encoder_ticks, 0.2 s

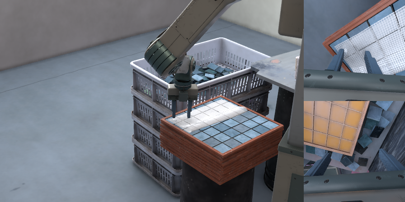R joints 40 19 45 15 -87 -13, 684 -464 176, 0 0 -100, 0 -100 0, 110. L joints -10 37 73 39 -66 19, 344 565 10, -1 2 -100, 49 -87 -2, 46. Torso joints 827. Camera -1215 -130 947, 79 41 -46, 47 -88 0
2505,2268,2562,2214,1057,1894,110,1931,2466,2874,2491,1293,2262,46,827

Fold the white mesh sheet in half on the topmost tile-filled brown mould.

2505,2268,2563,2214,1057,1895,110,1938,2457,2873,2481,1287,2331,17,827
